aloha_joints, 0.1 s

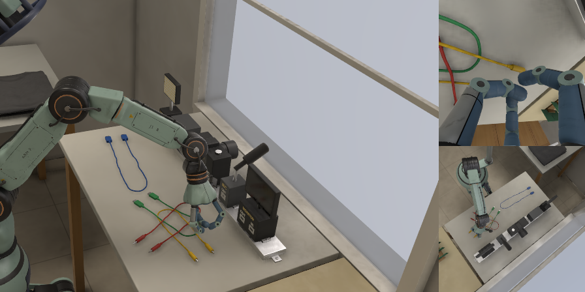R joints 18 17 87 -18 53 70, 525 -240 49, 9 -36 -93, 20 -91 37, 17, tips 0 13 121, 15 9 133, -16 9 133. Torso joints 64. Base. Camera 25 -1316 1071, 37 77 -53, 92 -38 10
[0.309, 0.305, 1.519, -0.320, 0.919, 1.228, 0.12, 0.000, 0.013, 0.121, 0.015, 0.009, 0.133, -0.016, 0.009, 0.133, 0.064, 0.000, 0.000, 0.000]

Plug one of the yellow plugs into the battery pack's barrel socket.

[0.309, 0.305, 1.519, -0.320, 0.919, 1.227, 0.19, 0.000, 0.029, 0.103, 0.016, 0.009, 0.133, -0.016, 0.009, 0.133, 0.064, 0.000, 0.000, 0.000]
